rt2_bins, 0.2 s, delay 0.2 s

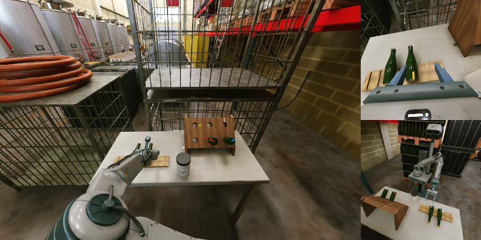R 525 389 939, 77 6 -64, 5 -100 -4, 73. Base. Camera 12 160 1523, 83 8 -55, 10 -100 0

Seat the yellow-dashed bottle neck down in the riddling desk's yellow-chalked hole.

0 128 135 120 128 125 131 85 128 128 128
